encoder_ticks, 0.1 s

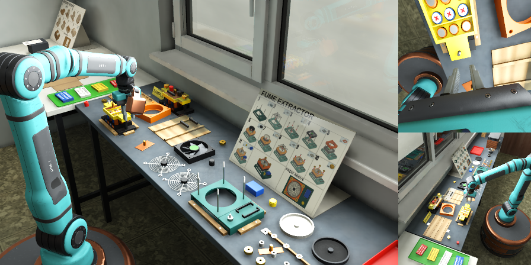R joints -49 -7 119 1 68 122, 389 377 91, -1 1 -100, 96 28 -1, 25. Base. Camera 180 -1197 894, 27 83 -49, 95 -32 -2
1495,1966,3399,2057,2824,3436,25,0,0,2048

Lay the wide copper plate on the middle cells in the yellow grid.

1591,1932,3458,2050,2802,3343,25,0,0,2048
